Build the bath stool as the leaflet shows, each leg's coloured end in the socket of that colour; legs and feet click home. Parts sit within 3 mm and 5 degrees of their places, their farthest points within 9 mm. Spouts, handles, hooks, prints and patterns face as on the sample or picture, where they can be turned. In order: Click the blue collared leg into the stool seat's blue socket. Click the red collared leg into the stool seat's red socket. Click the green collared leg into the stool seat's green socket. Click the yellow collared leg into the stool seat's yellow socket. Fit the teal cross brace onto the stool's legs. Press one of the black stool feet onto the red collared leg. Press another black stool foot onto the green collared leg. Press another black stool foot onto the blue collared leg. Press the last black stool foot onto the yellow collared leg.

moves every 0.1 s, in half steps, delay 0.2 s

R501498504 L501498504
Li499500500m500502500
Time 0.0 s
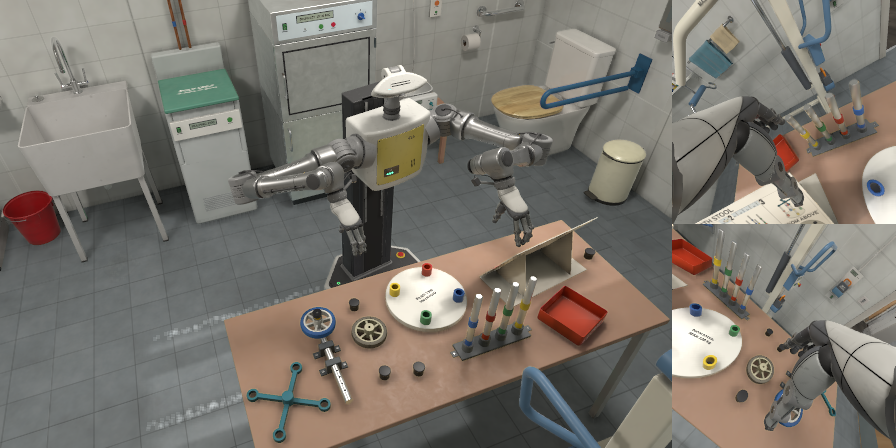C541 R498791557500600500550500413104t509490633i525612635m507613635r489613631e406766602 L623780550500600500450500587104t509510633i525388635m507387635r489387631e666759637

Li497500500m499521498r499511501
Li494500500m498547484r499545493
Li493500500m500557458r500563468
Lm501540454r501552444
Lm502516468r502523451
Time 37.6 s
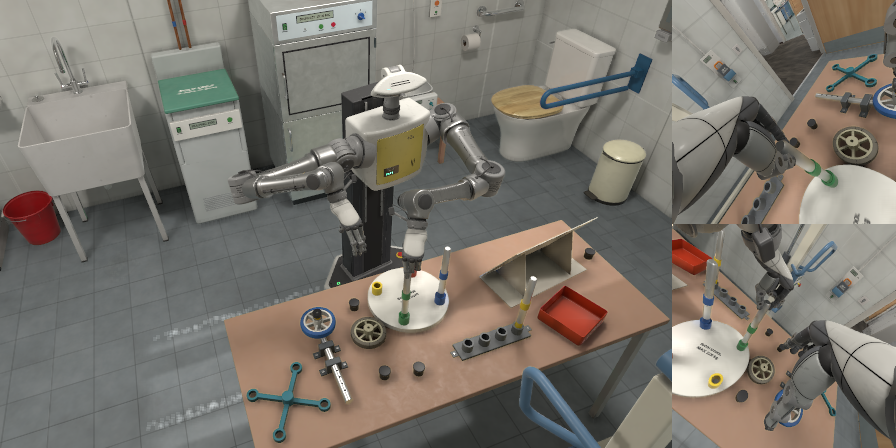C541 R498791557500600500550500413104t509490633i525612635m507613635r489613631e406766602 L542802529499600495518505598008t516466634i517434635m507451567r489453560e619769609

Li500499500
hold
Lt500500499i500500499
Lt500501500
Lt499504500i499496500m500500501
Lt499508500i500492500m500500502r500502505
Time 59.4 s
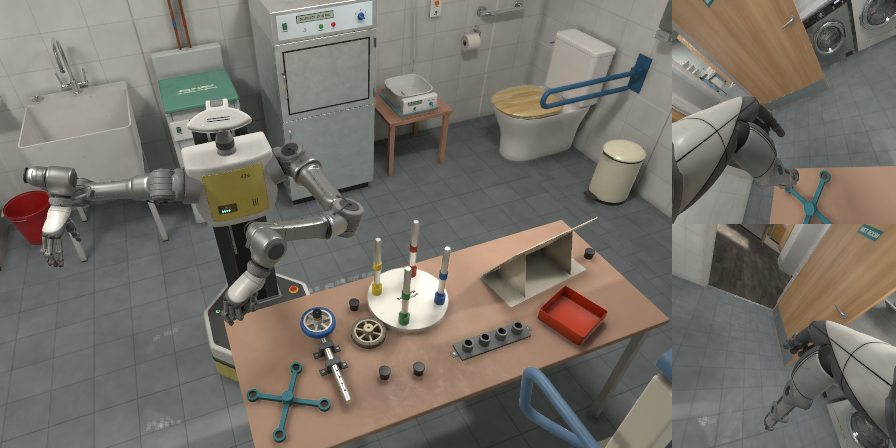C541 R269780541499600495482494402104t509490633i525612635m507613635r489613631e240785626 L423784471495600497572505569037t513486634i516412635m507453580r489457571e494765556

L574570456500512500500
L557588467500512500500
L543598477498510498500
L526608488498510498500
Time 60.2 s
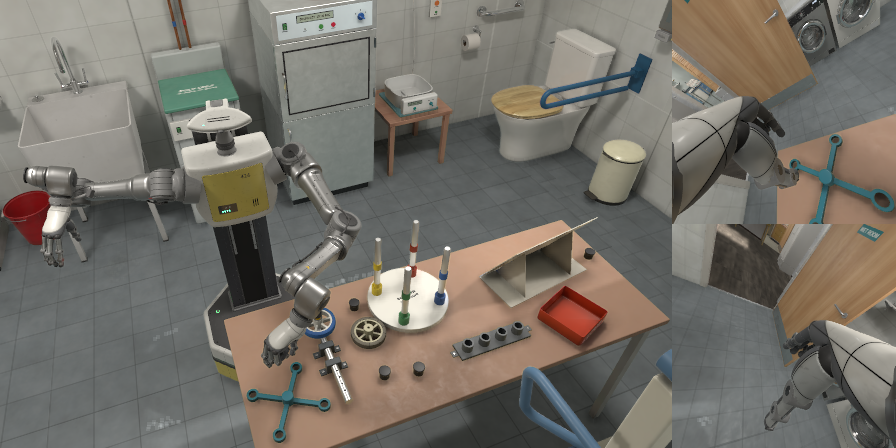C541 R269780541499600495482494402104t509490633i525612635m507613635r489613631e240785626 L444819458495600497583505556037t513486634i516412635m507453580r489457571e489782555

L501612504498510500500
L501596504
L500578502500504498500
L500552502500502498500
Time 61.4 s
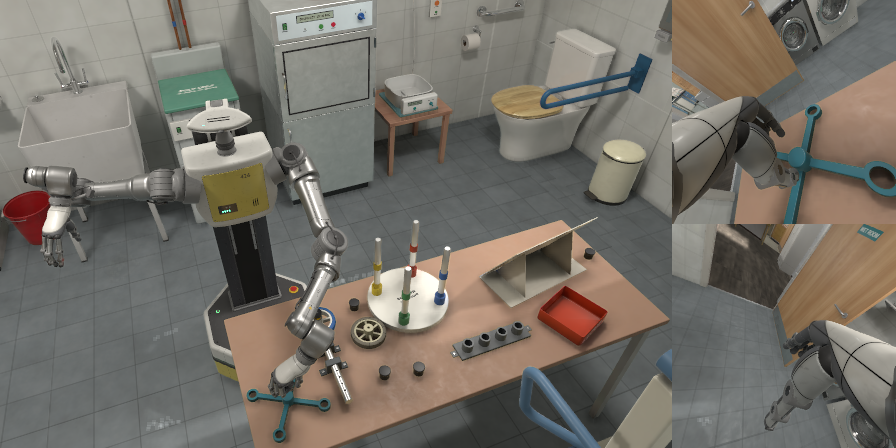C541 R269780541499600495482495402104t509490633i525612635m507613635r489613631e240785626 L444854458495600498587505549037t513486634i516412635m507453580r489457571e479795555

L501516504t501495500i500505500
L501530504i500505500
L501536504i500505500
L501536504i500504500
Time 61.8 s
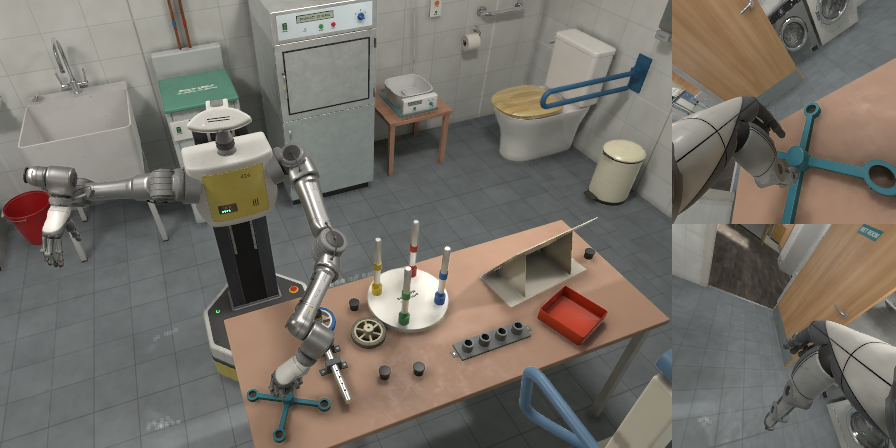C541 R269780541499600495482494402104t509490633i525612635m507613635r489613631e240785626 L444858458495600498587505549031t513482634i516416635m507453580r489457571e478796554

L499528504t500499500i500505500
L501518504t500498500i500504500
L501508504t500497500i500504500
L501502504t501497500i500504500
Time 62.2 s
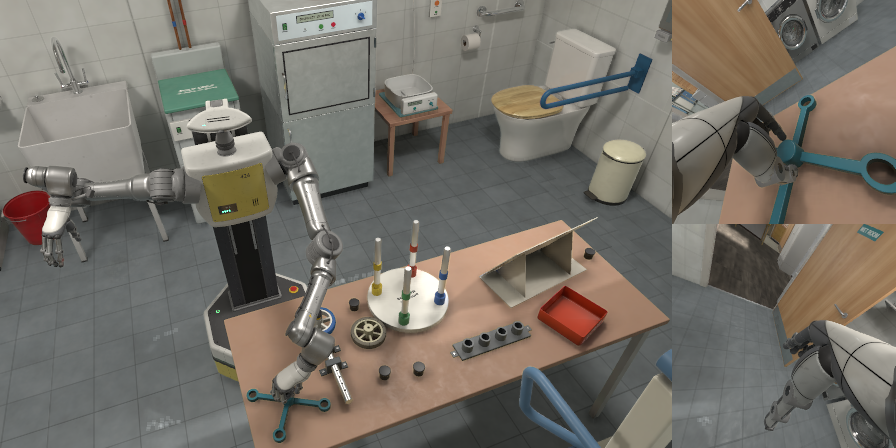C541 R269780541499600495482494402104t509490633i525612635m507613635r489613631e240785626 L444864458495600498587505549027t514480634i516422635m507453580r489457571e474798554

Lt501497500i500504500
Lt501497500i500504500
Lt501497501i500504500
Li500502500
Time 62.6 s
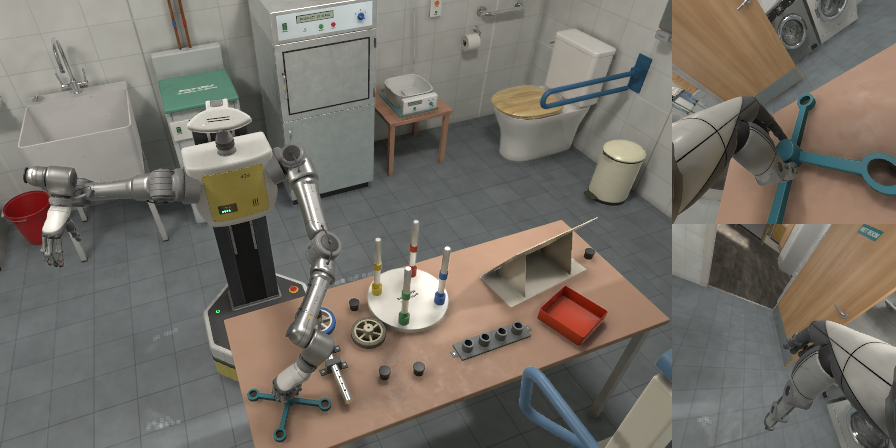C541 R269780541499600495482494402104t509490633i525612635m507613635r489613631e240785626 L444865458495600498587505549021t514477634i516426635m507453580r489457571e474799554

Lt500494499i501507498
Lt502479494i503522493m500500497r500500498
Lt504465487i506534485r500500497
Lt504462485i506537483m500500496r500500497
Lt504461485i507538483m500500497r500500497
Lt504462485m500500497r500500497
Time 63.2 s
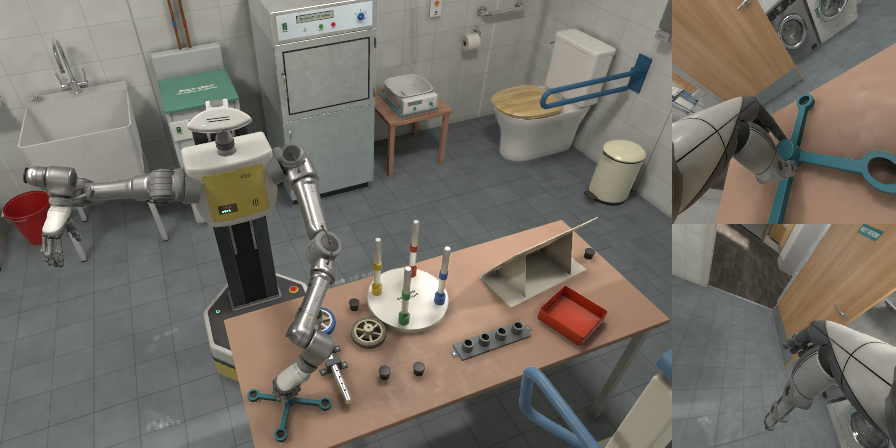C541 R269780541499600495482495402104t509490633i525612635m507613635r489613631e240785626 L444865458495600498587505549017t515474634i516428635m507453577r489457568e474799554

Lt504462485m500500497r500499497
L500486502t504462485m500500497r500499497
L501468504t504462485m500500497r500499497
L501440504t504462485m500500497r500499497
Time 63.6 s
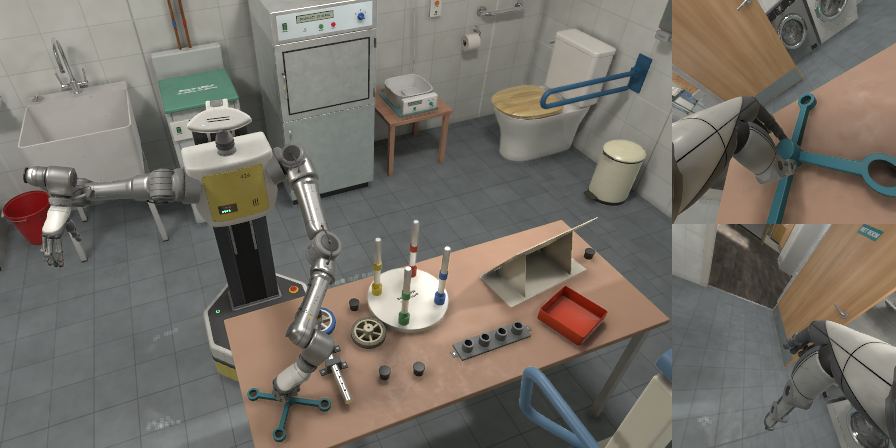C541 R269780541499600495482495402104t509490633i525612635m507613635r489613631e240785626 L444864458495600498587505549017t515473634i517428635m507453573r489456564e474798554

L503412504t504462485m500500497e536466500
L500390502t504462485m500499497r500499498e536452498
L501380504t504462485r500499499e532446495
L501378504500502502500t504462485r500499499e521444493
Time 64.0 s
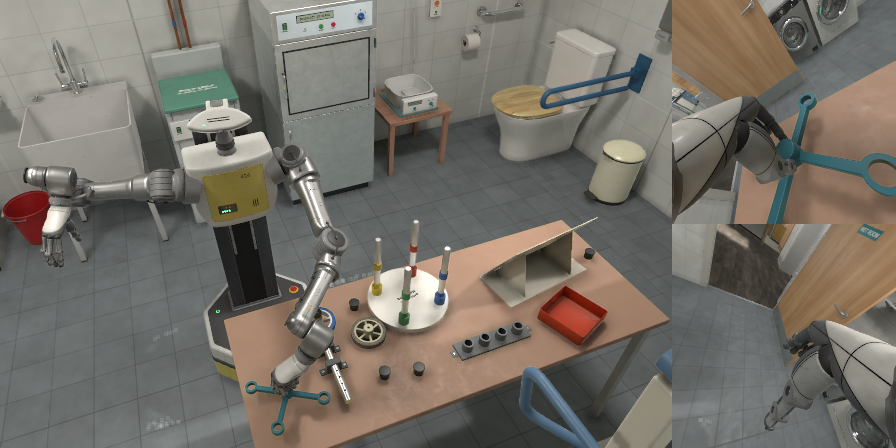C541 R269780541499600495482495402104t509490633i525612635m507613635r489613631e241785626 L444849458496600497587505549017t515473634i517428635m507452569r489455561e482793555

L502376502t504462485e515438494
L500378502t504462485
L501376504t504462485
L501376504500502500500t504462485
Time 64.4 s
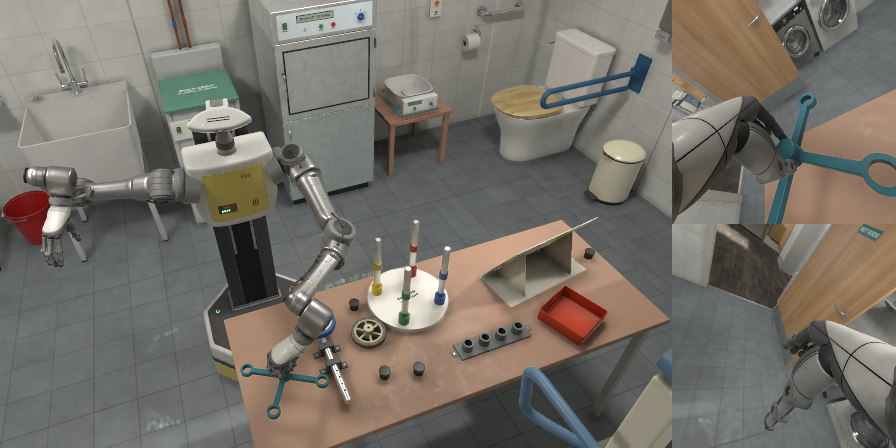C541 R269780541499600495482495402104t509490633i525612635m507613635r489613631e241785626 L444824458495600497587505548017t515473634i517428635m507452568r489454560e487781554

L503378504t504462485
L505378507t504462485
L510378513t504462485
L524384523t504462485e511430504
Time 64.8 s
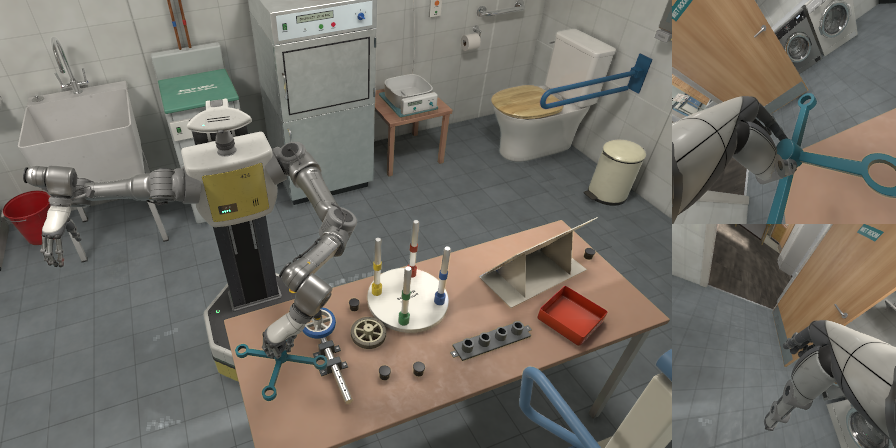C541 R269780541499600495482495402104t509490633i525612635m507613635r489613631e240785626 L444800458495600497588505548017t515473634i517428635m507452568r489454560e487768552

L538392536500502500500t504462485
L555408554t504462485
L567426566t504462485
L579450577t504462485
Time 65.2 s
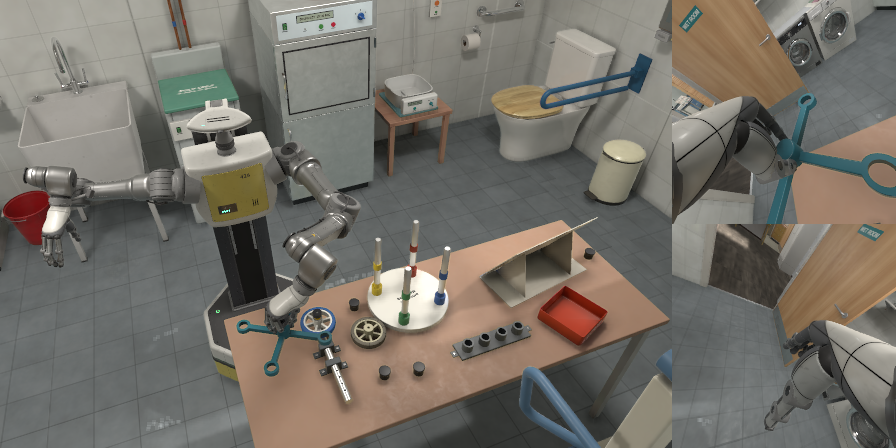C541 R269780541499600495482495402104t509490633i525612635m507613635r489613631e240785626 L451778464496600497588505547017t515473634i517428635m507452568r489454560e493757556

L586470582502502502500t504462485
L588486585t504462485
L588494585t504462485e577512567
L588498585t504462485e574510573
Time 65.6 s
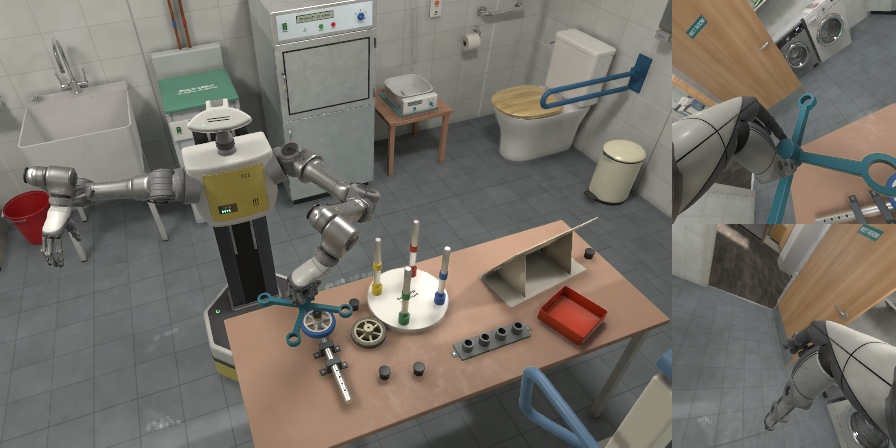C541 R269780541499600495482495402104t509490633i525612635m507613635r489613631e241785626 L467770480495600497588506546017t515473634i517428635m507452568r489454560e510758568

L588500585500502500500t504462485e569510576
L591502587t504462485
L591502587502502502500t504462485
L591500587t504462485
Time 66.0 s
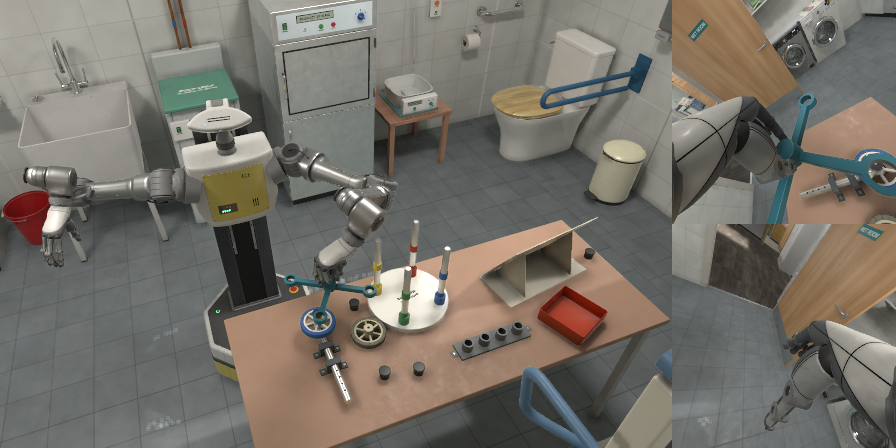C541 R269780541499600495482495402104t509490633i525612635m507613635r489613631e240785626 L485770497496600496589506546017t515473634i517428635m507452568r489454560e525760584

L591500587t504462485
L590500585502502500500t505462485
L590500585t505462485e535496580
L590502585t505462485e532492584
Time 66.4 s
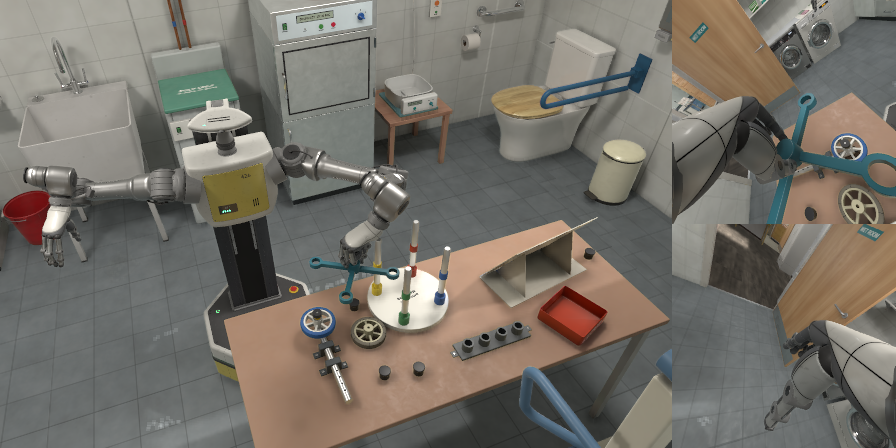C541 R269780541499600495482495402104t509490633i525612635m507613635r489613631e240785626 L503770514495600497589506545017t515473634i517428635m507452568r489454560e535761600

L589502587t505462485
L588502585502502500500t505462485
L588500585t505462485
L588502585t505462485
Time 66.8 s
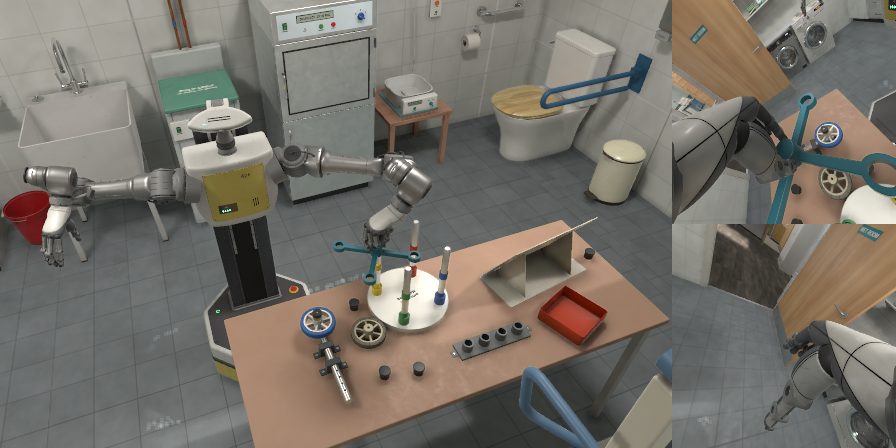C541 R269780541499600495482494402104t509490633i525612635m507613635r489613631e241785626 L520770531495600497589506544017t515473634i517428635m507452568r489454560e541760618

L590504585500502500500t505462485
L586516584t505462485
L584534580t505462485e505492568
L569554566t505462485
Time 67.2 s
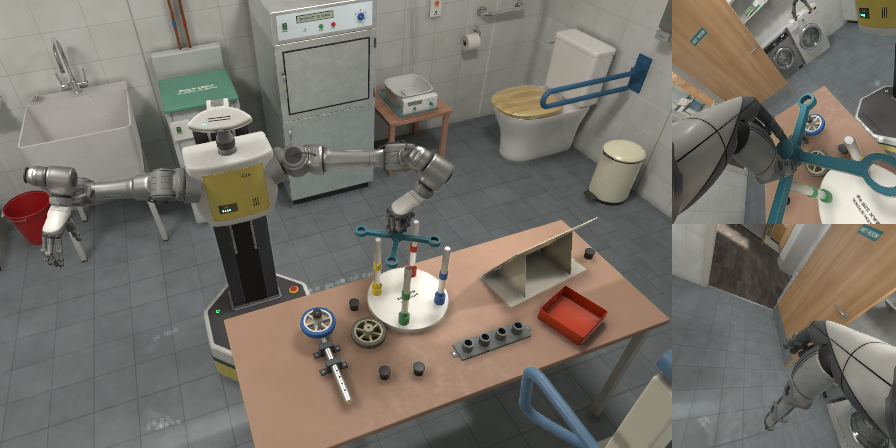C541 R269780541499600495482494402104t509490633i525612635m507613635r489613631e240785626 L538771548495600496590506543017t515473634i517428635m507452568r489454560e543758632

L546566545t505462485
L524562525t505462485
L510546511t505462485
L503528504t505462485
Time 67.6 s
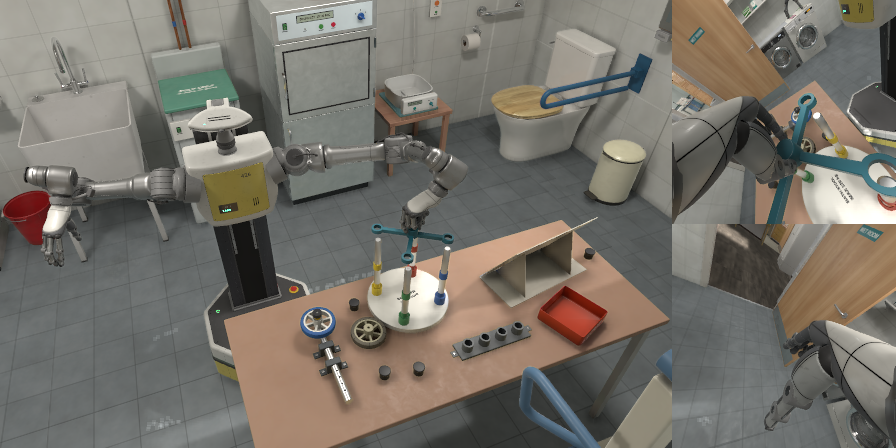C541 R270779541499600495482494402104t509490633i525612635m507613635r489613631e240785626 L549783558495600497590506543017t515473634i517428635m507452568r489454560e544759642

L498516502t505462485
L498508502t505462485
L498502502t505462485
Lt505462485
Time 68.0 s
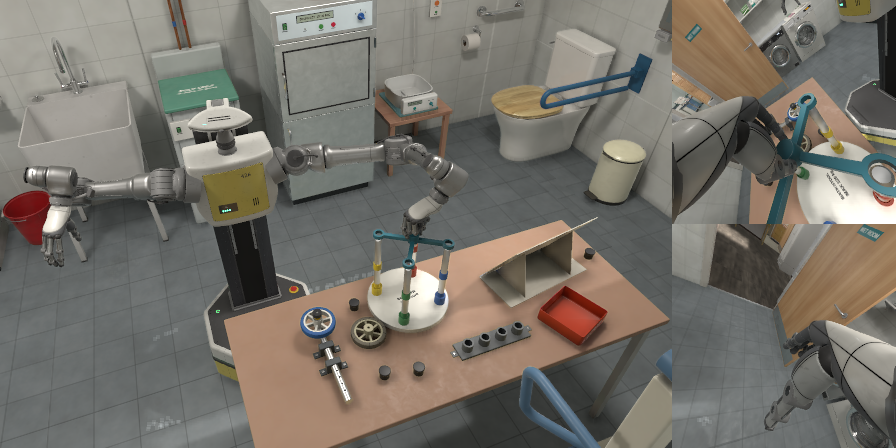C541 R270780541499600495482494402104t509490633i525612635m507613635r489613631e241785626 L549788558495600497590506543017t515473634i517428635m507452568r489454560e544761644

Lt505462485
Lt505462485
Lt505462485
Lt505462485
L496498501t505462485
Lt505462485
Lt505462485
Lt505462485i506538483
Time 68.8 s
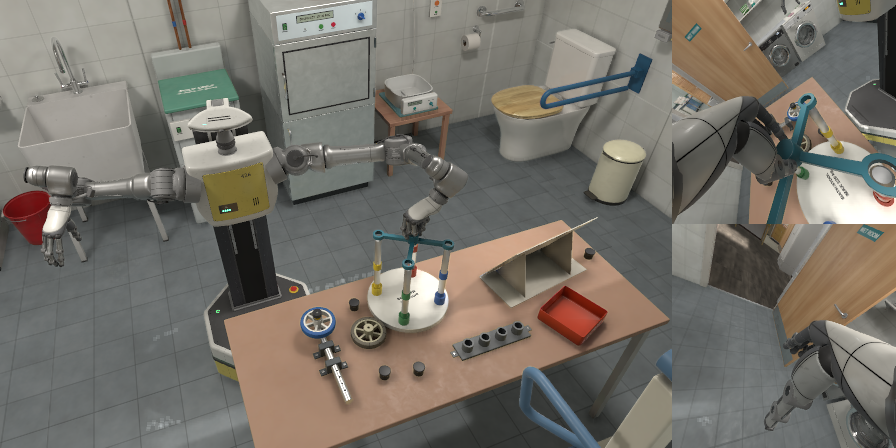C541 R270780541499600495482494402104t509490633i525612635m507613635r489613631e241785626 L549788558495600497590506543017t515473634i517428635m507452568r489454560e544761644

Lt505462485
Lt505462485
L498500502t505462484
L498504502500498500500t505462484
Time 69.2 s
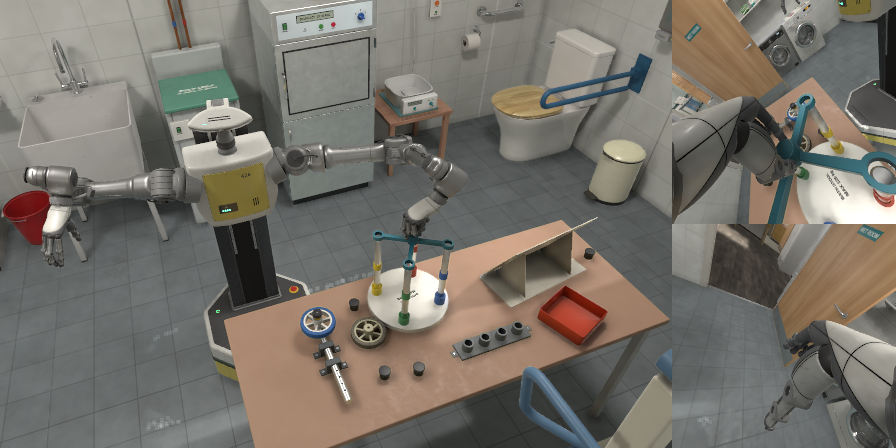C541 R270780541499600495482494402104t509490633i525612635m507613635r489613631e241785626 L549788558495600497590506543017t515473634i516428635m507452568r489454560e544761644

L498506500t505462484
L500508502t505462485
L500512502t505462485
L498516502t505462485
